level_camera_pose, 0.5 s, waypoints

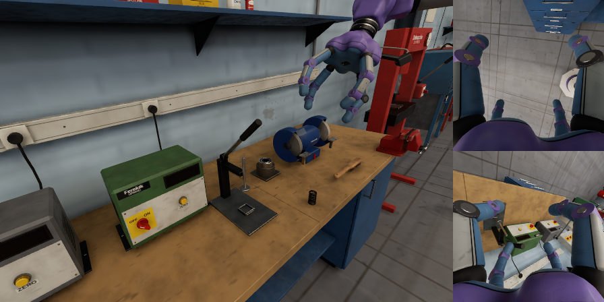R 244 128 535, -51 80 -32, -83 -56 -8, 125, tips 0 -77 179, 67 0 179, 0 67 179, -67 0 179. L -79 210 -235, -41 91 6, 1 -6 100, 195, tips 0 110 179, 110 0 179, 0 -110 179, -110 0 179. Camera 589, -3 41 91, 100 8 0
R561532384449580468417444492125t500500500i500500500m500500500r500500500 L480553191459591506501494600195t500500500i500500500m500500500r500500500

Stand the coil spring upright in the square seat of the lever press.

R541560386429562466448422465086t500521500i478500500m500478500r522500500 L480552191459591506501494600195
